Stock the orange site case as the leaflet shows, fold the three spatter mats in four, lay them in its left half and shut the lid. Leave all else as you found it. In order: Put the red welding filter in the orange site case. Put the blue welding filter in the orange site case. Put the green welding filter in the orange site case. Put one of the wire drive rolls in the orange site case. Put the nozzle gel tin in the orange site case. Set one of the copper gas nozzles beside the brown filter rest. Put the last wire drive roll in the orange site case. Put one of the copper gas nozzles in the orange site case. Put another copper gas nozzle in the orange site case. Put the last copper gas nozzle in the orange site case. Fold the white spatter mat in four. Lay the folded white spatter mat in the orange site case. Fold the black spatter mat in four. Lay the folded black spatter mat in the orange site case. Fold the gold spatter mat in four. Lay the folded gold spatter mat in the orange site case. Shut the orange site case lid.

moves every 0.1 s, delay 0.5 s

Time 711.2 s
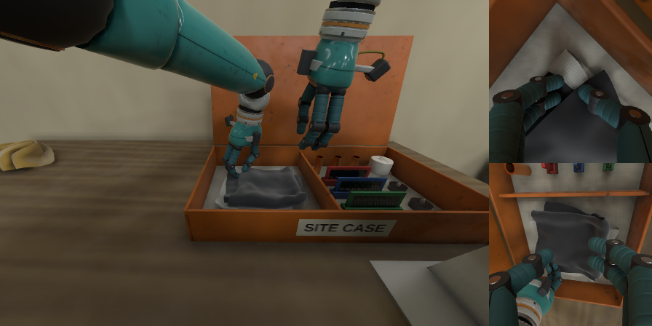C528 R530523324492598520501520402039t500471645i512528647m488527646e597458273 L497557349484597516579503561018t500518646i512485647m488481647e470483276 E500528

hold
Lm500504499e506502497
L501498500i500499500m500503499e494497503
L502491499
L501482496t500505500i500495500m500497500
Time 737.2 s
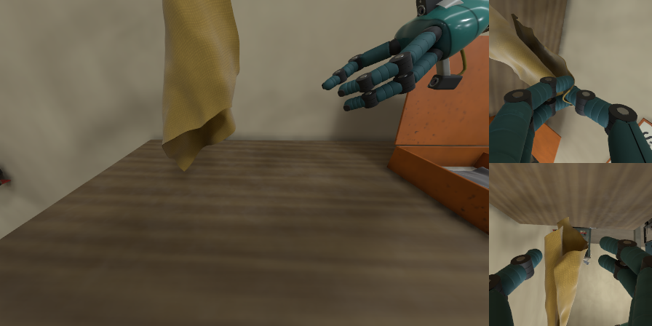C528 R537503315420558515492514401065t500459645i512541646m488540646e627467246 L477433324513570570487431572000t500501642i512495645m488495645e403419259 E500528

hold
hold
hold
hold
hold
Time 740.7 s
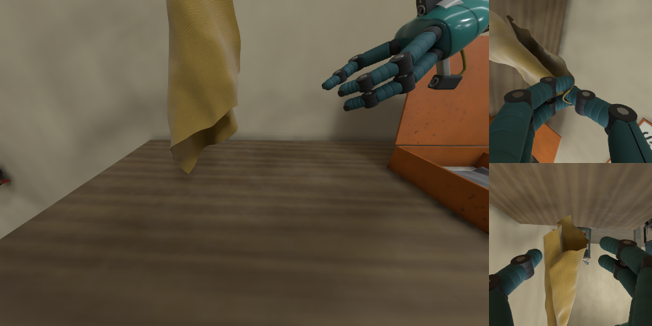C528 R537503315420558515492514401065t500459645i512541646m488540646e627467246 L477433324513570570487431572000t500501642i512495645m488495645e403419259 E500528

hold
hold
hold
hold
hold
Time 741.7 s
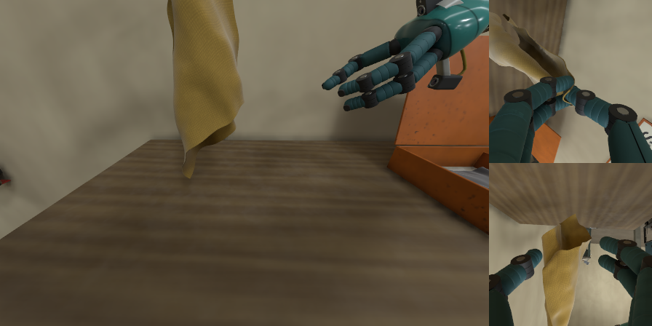C528 R537503315420558515492514401065t500459645i512541646m488540646e627467246 L477433324513570570487431572000t500501642i512495645m488495645e403419259 E500528

hold
hold
hold
hold
hold
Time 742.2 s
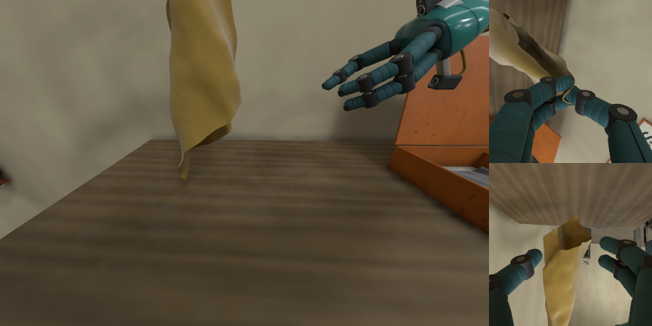C528 R537503315420558515492514401065t500459645i512541646m488540646e627467246 L477433324513570570487431572000t500501642i512495645m488495645e403419259 E500528

hold
hold
hold
hold
hold
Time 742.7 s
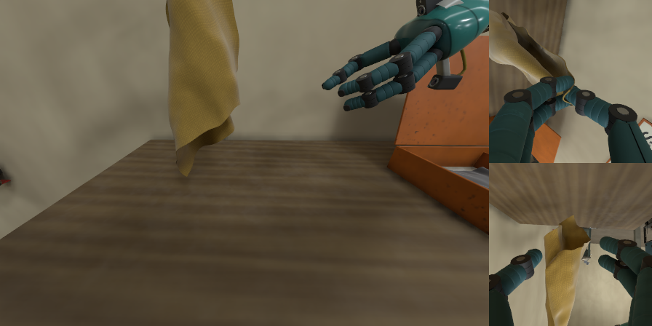C528 R537503315420558515492514401065t500459645i512541646m488540646e627467246 L477433324513570570487431572000t500501642i512495645m488495645e403419259 E500528

hold
hold
hold
hold
hold
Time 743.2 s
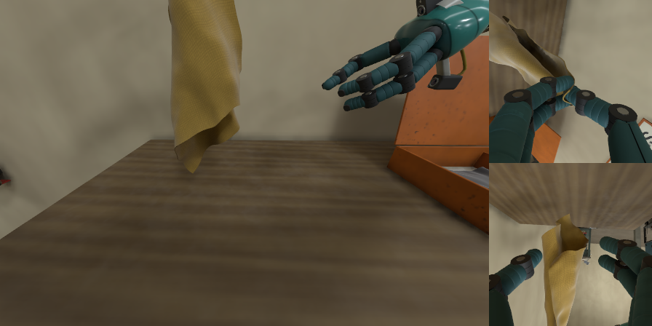C528 R537503315420558515492514401065t500459645i512541646m488540646e627467246 L477433324513570570487431572000t500501642i512495645m488495645e403419259 E500528

hold
hold
hold
hold
hold
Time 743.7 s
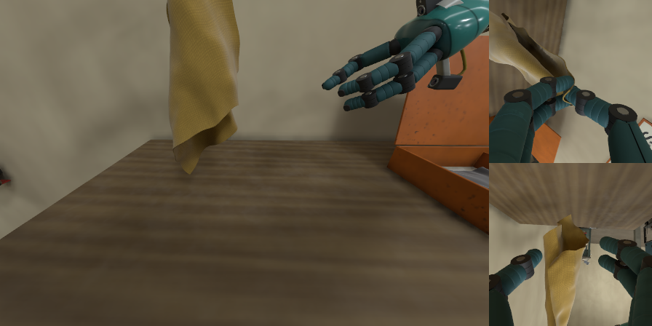C528 R537503315420558515492514401065t500459645i512541646m488540646e627467246 L477433324513570570487431572000t500501642i512495645m488495645e403419259 E500528

hold
hold
hold
hold
hold
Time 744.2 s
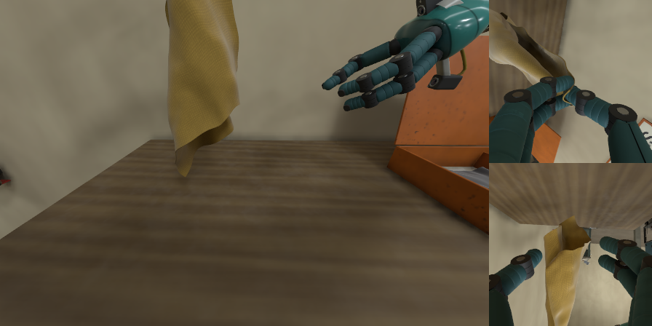C528 R537503315420558515492514401065t500459645i512541646m488540646e627467246 L477433324513570570487431572000t500501642i512495645m488495645e403419259 E500528

hold
hold
hold
hold
hold
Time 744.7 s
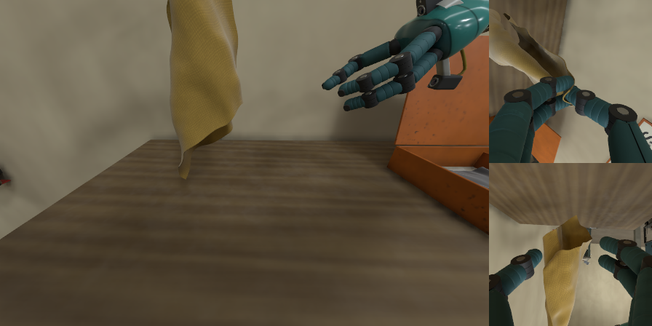C528 R537503315420558515492514401065t500459645i512541646m488540646e627467246 L477433324513570570487431572000t500501642i512495645m488495645e403419259 E500528

hold
hold
hold
hold
hold
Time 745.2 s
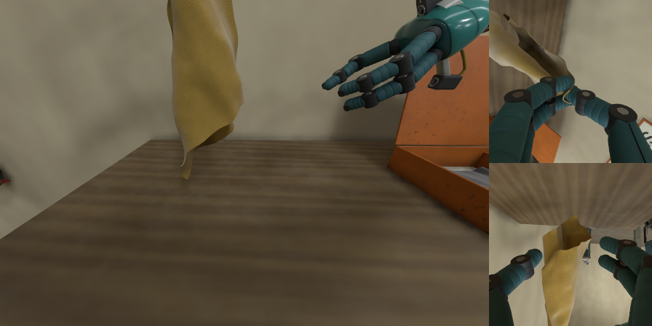C528 R537503315420558515492514401065t500459645i512541646m488540646e627467246 L477433324513570570487431572000t500501642i512495645m488495645e403419259 E500528

hold
hold
hold
hold
hold
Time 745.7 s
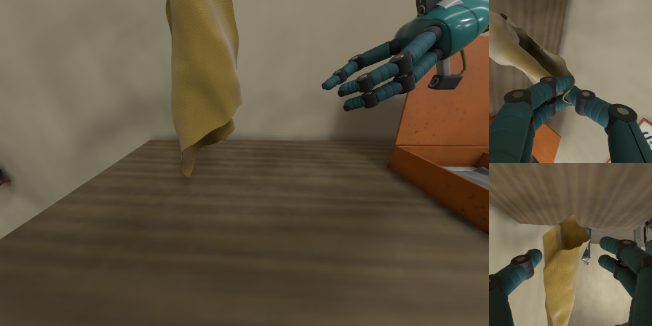C528 R537503315420558515492514401065t500459645i512541646m488540646e627467246 L477433324513570570487431572000t500501642i512495645m488495645e403419259 E500528

hold
hold
hold
hold
hold
